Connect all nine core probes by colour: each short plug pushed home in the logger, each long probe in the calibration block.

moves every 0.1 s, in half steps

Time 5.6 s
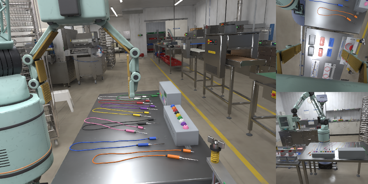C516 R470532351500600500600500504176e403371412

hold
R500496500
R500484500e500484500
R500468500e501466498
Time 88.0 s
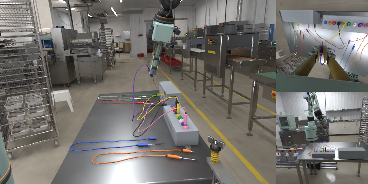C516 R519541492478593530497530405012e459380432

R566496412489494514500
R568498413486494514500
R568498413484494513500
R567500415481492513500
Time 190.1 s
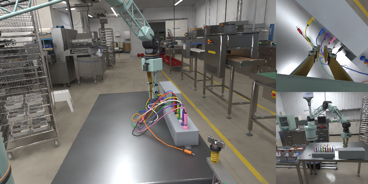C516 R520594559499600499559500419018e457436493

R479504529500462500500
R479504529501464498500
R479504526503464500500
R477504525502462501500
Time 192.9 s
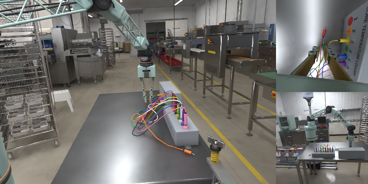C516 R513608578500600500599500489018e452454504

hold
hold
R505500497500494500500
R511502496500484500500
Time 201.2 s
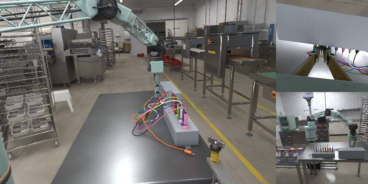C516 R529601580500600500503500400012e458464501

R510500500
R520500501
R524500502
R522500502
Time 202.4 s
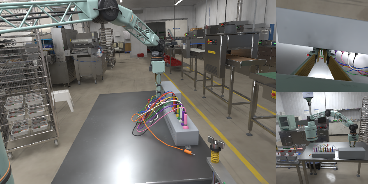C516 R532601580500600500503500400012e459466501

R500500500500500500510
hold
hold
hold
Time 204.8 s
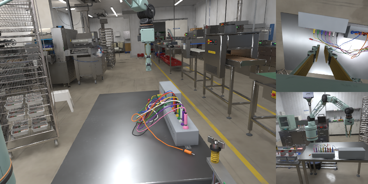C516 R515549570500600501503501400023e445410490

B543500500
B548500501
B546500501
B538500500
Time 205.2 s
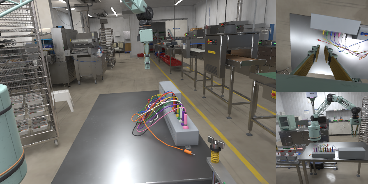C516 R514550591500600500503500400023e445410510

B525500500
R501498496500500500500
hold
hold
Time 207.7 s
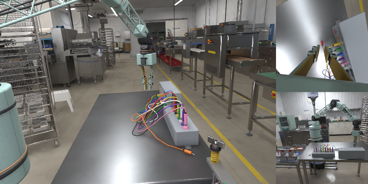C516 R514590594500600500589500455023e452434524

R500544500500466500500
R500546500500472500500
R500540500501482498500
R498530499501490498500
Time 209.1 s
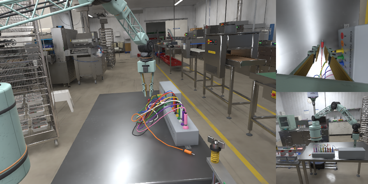C516 R514602594500600500597500476023e453441526

R500516500500496500500
R502530501500492500500
R502542501500490500500
R500540500500492500500
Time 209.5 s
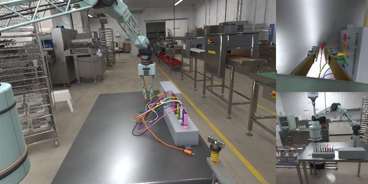C516 R514608594500600499598500482023e454446527

R500530500
R500518503
R500508500
hold
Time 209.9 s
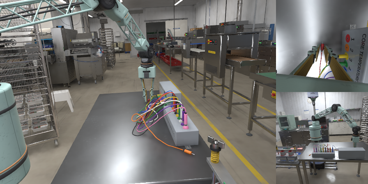C516 R514612594500600500598500483023e455449528

hold
hold
R500500500500500500477
hold
hold
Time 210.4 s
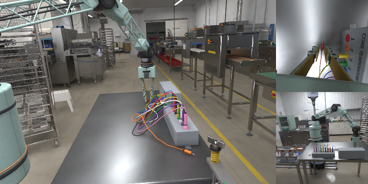C516 R514612594500600500598500483021e455449528

hold
hold
hold
R500498500
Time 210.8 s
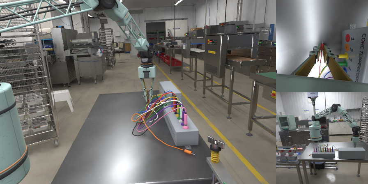C516 R514612594500600500598500483012e455449528

R497482497500504500500
R495464496500510500500
R493458496500520500500
R490466500499530502500
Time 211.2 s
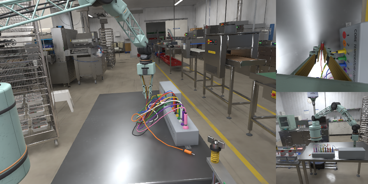C516 R513605593501600501596500471012e454443527

R487474503499536502500
R488474506499538502500
R491472505499536502500
R492474506499536502500
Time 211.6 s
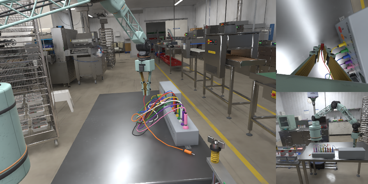C516 R510599594500600500584500446012e451438527

R496476507499536502500
R500476510500536500500
R504480511500536500500
R508482512500536500500
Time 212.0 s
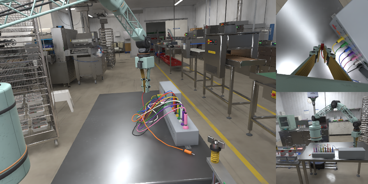C516 R510594596500600500566500425012e450436527

R513488516500536500500
R517490517500536500500
R519496518502536501500
R519498515502536501500
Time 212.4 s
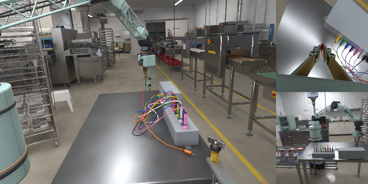C516 R514592600499600499542500409012e451439527

R520502516501536498500
R522502518501536498500
R523504519501536498500
R522512518500536500500
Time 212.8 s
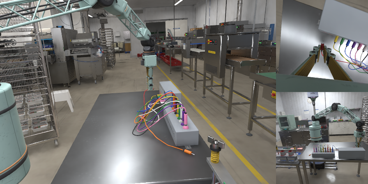C516 R519593604499600499515500401012e453446528

R523532516501528498500
R524548512501518498500
R525542505501510498500
R524520502
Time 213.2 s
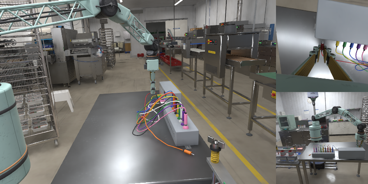C516 R524601606499600499503499400012e456458530

R516502500
R504502501
hold
hold
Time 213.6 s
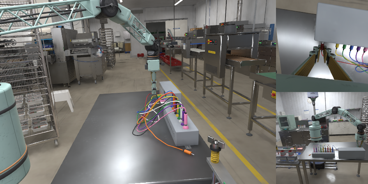C516 R525601606499600500503500400012e457459529

hold
R506500499
R513500500
R517500501
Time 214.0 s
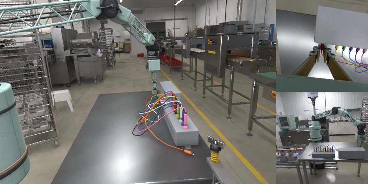C516 R527601606499600499503500400012e458460529

R514502501
R509500502
hold
hold
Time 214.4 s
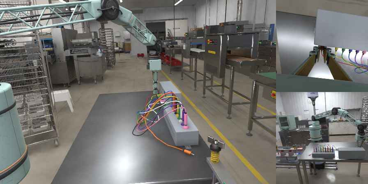C516 R528601606499600500503500400012e458462529

R510500500
R520500501
R523500501
R523502501
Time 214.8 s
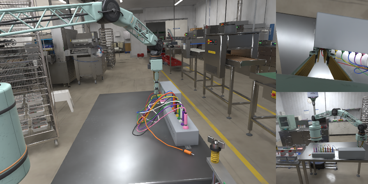C516 R530601606498600499503499400012e459466528

hold
hold
R504502501
R497500500
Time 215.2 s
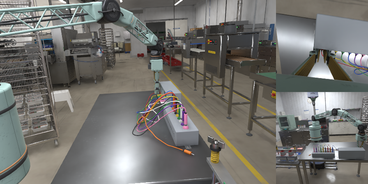C516 R531601606499600500503500400012e460466528

hold
R498500499500500500500
hold
hold
R498500499500500500510
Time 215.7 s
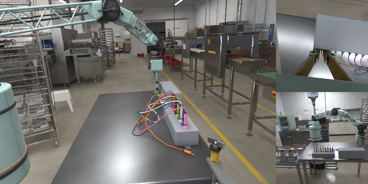C516 R531601606499600500503500400012e459464528

hold
R498500499
hold
R498488499
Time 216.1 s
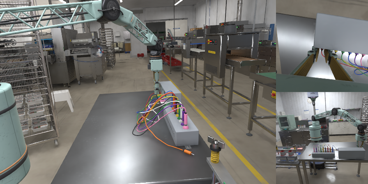C516 R531601606499600500503500400022e459464528

R494468498
R488438493
R480412486500502500500
R474400479499504502500
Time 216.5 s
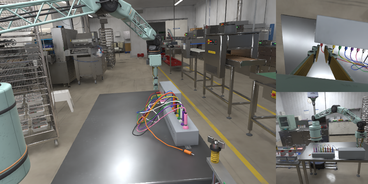C516 R528589604500600501503501400022e457450526

R472398472499506502500
R473408460497508503500
R473416442496510502500
R477434424496510502500
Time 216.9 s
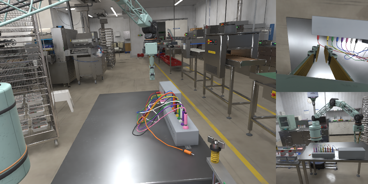C516 R522569595501600501497501400022e452425519

R479454408497510503500
R483474398497512503500
R486488393496512505500
R488496392496512505500
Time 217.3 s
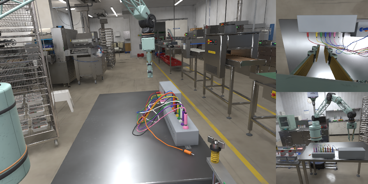C516 R518562577501600502489502401022e450406507

R490502392495512503500
R489500393496512502500
R488500395496512502500
R490502392495512503500
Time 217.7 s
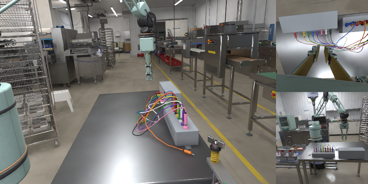C516 R515562551501600502480502402022e450395495

R490500392495512503500
R490500392496512502500
R495500392496512502500
R499502393497512503500
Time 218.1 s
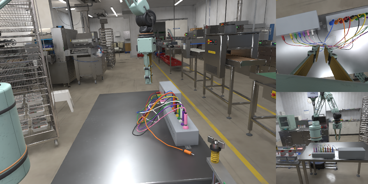C516 R513562528501600502471502404022e452386483

R508502393496512502500
R510500392496512502500
R516500395496512502500
R522502394496512502500
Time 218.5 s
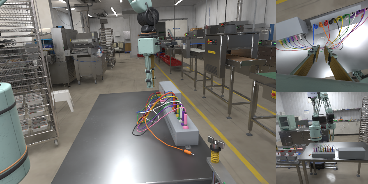C516 R515562504500600502462501407022e455381470

R528500396497512500500
R532500397497512500500
R534500398497512500500
R535502400497512500500
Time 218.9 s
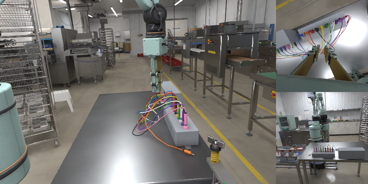C516 R521562482500600502454502411022e461380455

R535500400496512499500
R537500398496512499500
R534500398497512500500
R534502398497512500500
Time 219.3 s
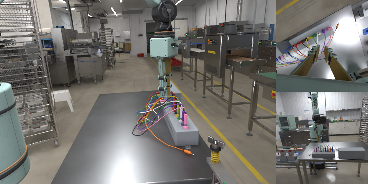C516 R529562460500600502446501416022e465380441

R535506400496512499500
R534518404496512499500
R532534407497512497500
R530554419498512499500
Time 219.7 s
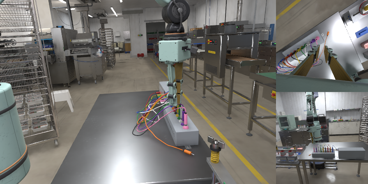C516 R536566438500600501438501421022e471383428

R526574433497510500500
R523590449496508499500
R518600465497508497500
R513598477498506496500
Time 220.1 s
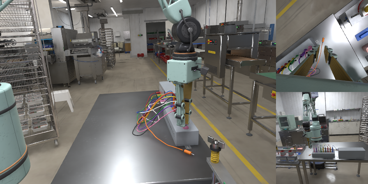C516 R540585426498600501433500426022e483398421

R511594483498504496500
R507576488
R506550492
R503526497
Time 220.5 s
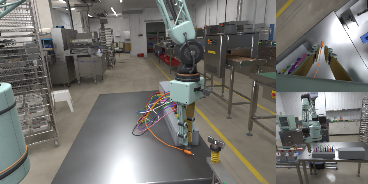C516 R542601423499600501432500427022e491410419

R500510500
hold
hold
hold
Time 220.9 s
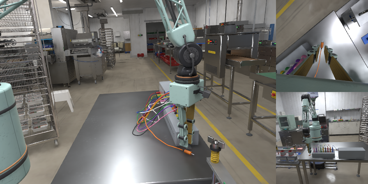C516 R542602423500600501432500427022e492411419

R499516502498502499500
R499530502
R500540503500502500500
R502538501
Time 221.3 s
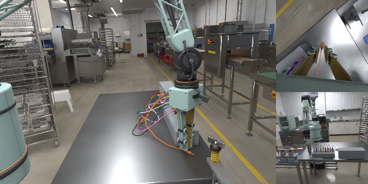C516 R542608423500600500431500428022e494415420

R500528500
R500518500
R500506500
hold
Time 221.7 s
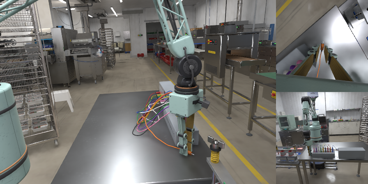C516 R542612423500600500431500428022e496419420

hold
hold
R500500500500500500478
hold
hold
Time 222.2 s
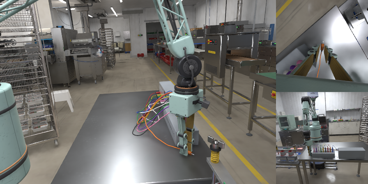C516 R542612423500600500431500428018e496419420

hold
hold
hold
R496488502
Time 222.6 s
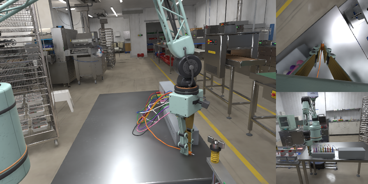C516 R542612423500600500431500428012e496419420

R491468505
R485440509
R481414513499498502500
R476398517500496503500
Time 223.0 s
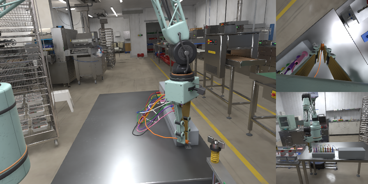C516 R540600425501600500431501428012e490408422

R473396517500494503500
R472398518500490503500
R471400523499488504500
R468406536499488504500
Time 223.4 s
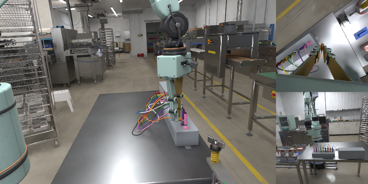C516 R533575430502600500437501422012e476389424

R464422556499488504500
R464444576500488503500
R464468592500488503500
R466486602500488503500
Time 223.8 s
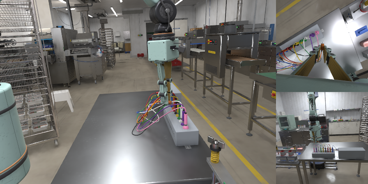C516 R525564447501600499444500417012e466378434

R468498606502488504500
R468500603503488503500
R468502603504486501500
R467500604503486500500
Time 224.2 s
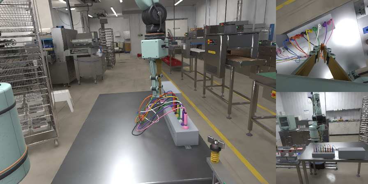C516 R518564470501600499452499412012e461378449

R468500606502488501500
R468500603503488503500
R468502603503488503500
R469502604504488501500
